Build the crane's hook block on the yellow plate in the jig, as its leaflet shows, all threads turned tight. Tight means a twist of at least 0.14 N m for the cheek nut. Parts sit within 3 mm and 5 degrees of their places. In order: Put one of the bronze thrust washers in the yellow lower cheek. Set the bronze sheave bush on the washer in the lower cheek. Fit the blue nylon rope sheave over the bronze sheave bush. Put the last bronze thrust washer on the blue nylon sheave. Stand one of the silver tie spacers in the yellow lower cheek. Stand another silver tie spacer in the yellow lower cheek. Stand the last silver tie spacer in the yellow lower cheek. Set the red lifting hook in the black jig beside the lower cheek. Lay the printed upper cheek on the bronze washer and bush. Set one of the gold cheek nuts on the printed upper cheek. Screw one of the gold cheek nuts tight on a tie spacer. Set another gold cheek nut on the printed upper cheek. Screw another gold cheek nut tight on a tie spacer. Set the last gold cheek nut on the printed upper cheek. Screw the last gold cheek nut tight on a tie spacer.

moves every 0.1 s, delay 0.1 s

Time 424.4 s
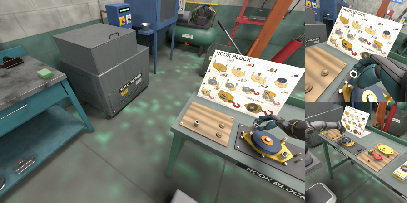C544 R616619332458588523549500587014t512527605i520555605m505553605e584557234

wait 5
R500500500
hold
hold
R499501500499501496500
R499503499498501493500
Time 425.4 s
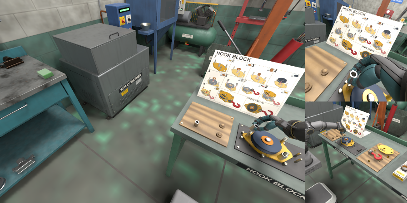C544 R616619333459588523549500587014t512527605i520555605m505553605e584557234

R498505499498500492500
R499506499498500493500
R500508500
R500510500
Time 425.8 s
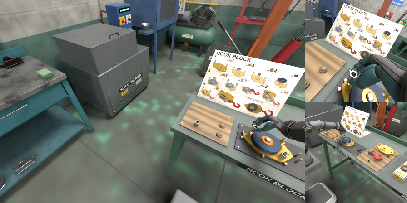C544 R616621332466592522549498587014t512527605i520555605m505553605e581555235

R500513500
R500517500
R500520500
R500521500
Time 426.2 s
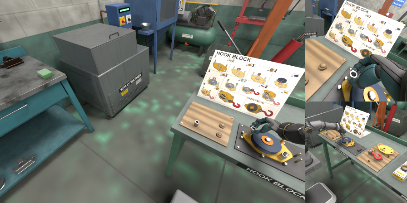C544 R616625332467592521549497587014t512527605i520555605m505553605e583556235

R500520500
R500518500
R500512500
hold
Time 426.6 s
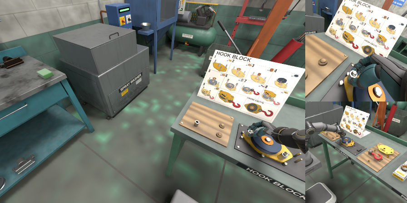C544 R615632332467592521549497587014t512527605i520555605m505553605e586558236

R500502500
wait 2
Rt500508498m501496499
Rt500503500i500498500m500499500
Rt500499500i500501500m500501500
Rt500499500i500501500
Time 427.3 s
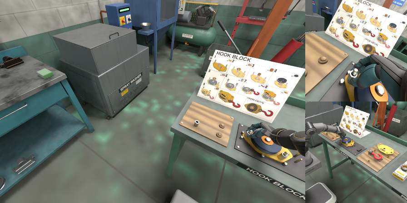C544 R615633332467592521549497587017t512526605i520556605m505555606e586558236

Rt500498500i500502500m500502500
Rt500498500i500502500m500502500
Rt500493500i500506500m500506500
Rt500491500i500508500m500508500
Ri500505500m500506499
hold
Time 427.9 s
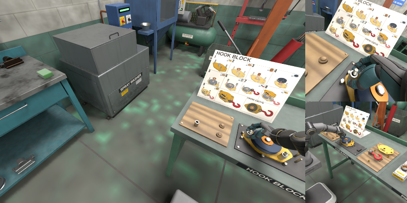C544 R615633332467592521549497587031t512518605i520563605m505562606e587558236

Rm500501500
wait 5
R501498500
R501488500500501500500
R498477502500503500500
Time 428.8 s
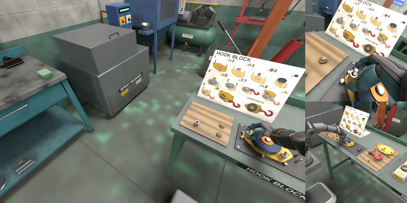C544 R615633332467592521549497587035t512516605i520564605m505564605e586558236

R488468510500507501500
R475467520500510502500
R461476531500512502500
R452488537501513502500
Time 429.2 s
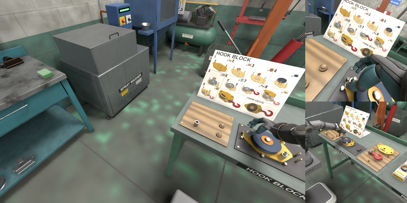C544 R611623336468592524556498583035t512516605i520564605m505564605e576553239

R445496538501514502500
R441499535501514502500
R437499527501514502500
R433498520502514502500
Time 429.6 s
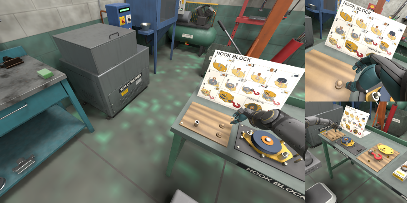C544 R596622346470591528567499575035t512516605i520564605m505564605e567551245

R431498511502514502500
R430500505502514502500
R436507500502514502500
R446514499502514502500
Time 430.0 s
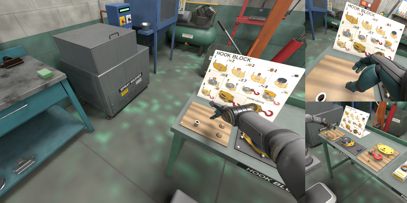C544 R571622351473590534578500562035t512516605i520564605m505564605e555549246

R463520499502512501500
R479522500502509501500
R491516500
hold
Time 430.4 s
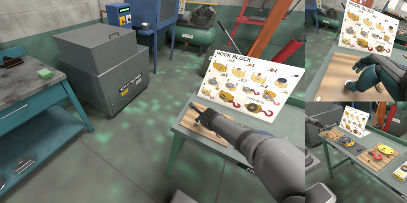C544 R559628351477589539586500552035t512516605i520564605m505564605e554550249

R500503500
hold
hold
hold
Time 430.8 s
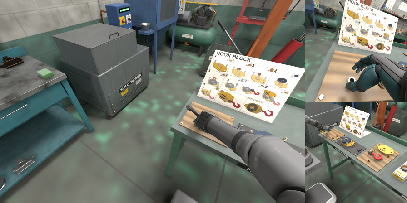C544 R559629351477589540586500551035t512516605i520564605m505564605e554550249

hold
hold
R502500500
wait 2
R501505498
R501509496
R501513496
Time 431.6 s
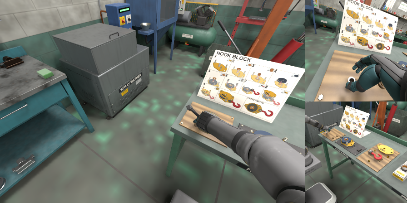C544 R559631351477589540586500551035t512516605i520564605m505564605e554550250

R501513497
R501513499
R501511500
R501508500
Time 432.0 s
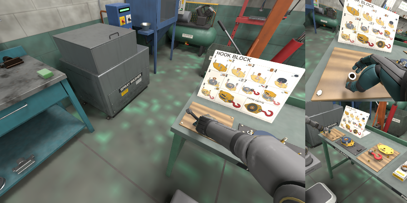C544 R559635350477589540586500551035t512516605i520564605m505564605e555551251

hold
hold
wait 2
Rt501507499i500495500m500495500
R500499500
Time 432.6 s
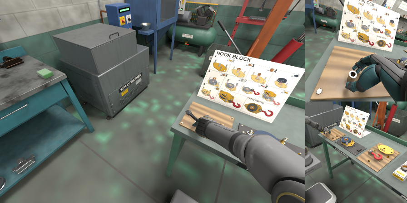C544 R559636350477589540586500551035t512516605i520563605m505564605e555551252

Ri500495500m501495500
Rt500504500i500495500m501495500
Ri500495500m500495500
Rt500503500i500495500m500495500
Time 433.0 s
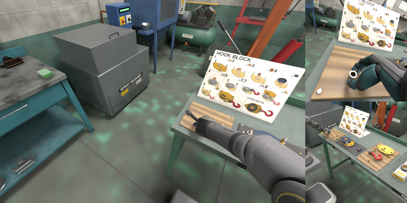C544 R559636350477589540586500551021t513523604i520557605m506557605e555551252

Rt500503500i500495500m500495500
Rt500499500i500499500m500495500
Rt500501499i500499499m500499499
Rt500506498i499498499m500498498
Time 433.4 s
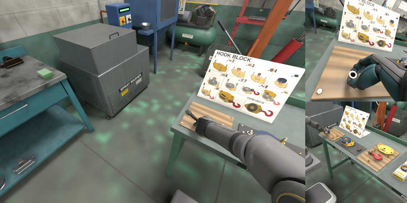C544 R559636350477589540586500551017t513523605i520553605m506552606e555551252

Rt501512497i499496499m500497498
Ri499495499
Rm499496499
Rm499495498
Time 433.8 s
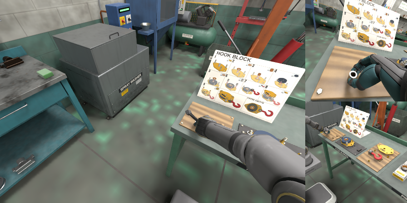C544 R559636350477589540586500551015t513525604i520553605m506553605e555551252

hold
hold
hold
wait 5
R501493500
